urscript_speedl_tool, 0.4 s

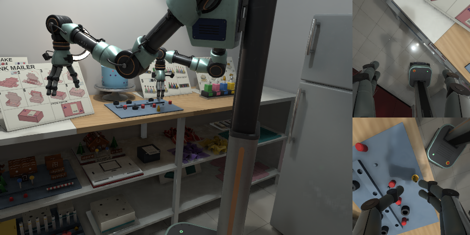R -77 368 1464, 1 100 -2, 24 -3 -97, 30, tips 0 -24 145, 12 23 147, -12 23 147. L -425 246 1012, 0 100 0, 29 0 96, 126, tips 0 75 145, 12 -74 147, -12 -74 147. Base. Camera 466, 2 32 95, 100 -6 0

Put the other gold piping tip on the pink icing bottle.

speedl(in_tool([-0.004, 0.025, 0.064, -0.01, 0.00, 0.47]), a=5) # right
rq_move(195) # right
set_thumb([0.000, 0.000, 0.000]) # right
set_index([0.000, 0.000, 0.000]) # right
set_middle([0.000, 0.000, 0.000]) # right
speedl(in_tool([0.000, -0.001, 0.000, 0.00, 0.00, 0.00]), a=5) # left
rq_move(0) # left
set_thumb([0.000, 0.000, 0.000]) # left
set_index([0.000, 0.000, 0.000]) # left
set_middle([0.000, 0.000, 0.000]) # left
set_base([0.000, 0.000, 0.000])
